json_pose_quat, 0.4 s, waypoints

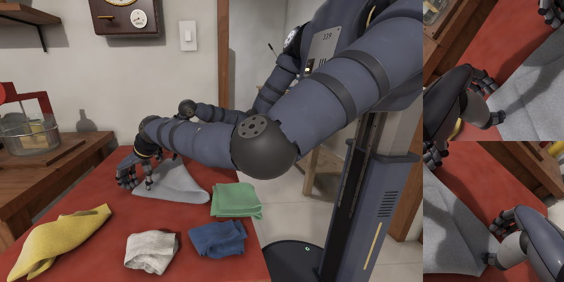R 593 -176 822, -3 -1 -100, 100 -1 -3, 40, tips 15 19 124, 21 74 125, 4 75 125, -13 75 122, -28 77 109. L 638 13 821, -3 2 -100, -89 45 3, 40, tips 15 -19 124, 21 -75 126, 4 -74 125, -13 -75 121, -27 -77 110. Base. Camera 417 548 1161, -1 -94 -35, -100 2 -3
{"right": {"position": [0.593, -0.176, 0.822], "rotation": [0.010, -0.710, -0.704, 0.014], "gripper": 0.040, "thumb": [0.015, 0.019, 0.124], "index": [0.021, 0.074, 0.125], "middle": [0.004, 0.075, 0.125], "ring": [-0.013, 0.075, 0.122], "little": [-0.028, 0.077, 0.109]}, "left": {"position": [0.638, 0.013, 0.821], "rotation": [0.007, 0.524, -0.851, -0.016], "gripper": 0.040, "thumb": [0.015, -0.019, 0.124], "index": [0.021, -0.075, 0.126], "middle": [0.004, -0.074, 0.125], "ring": [-0.013, -0.075, 0.121], "little": [-0.027, -0.077, 0.110]}, "base": [0.000, 0.000, 0.000]}

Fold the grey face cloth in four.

{"right": {"position": [0.593, -0.176, 0.820], "rotation": [0.007, -0.709, -0.705, 0.012], "gripper": 0.041, "little": [-0.028, 0.076, 0.109]}, "left": {"position": [0.638, 0.012, 0.819], "little": [-0.027, -0.077, 0.109]}}
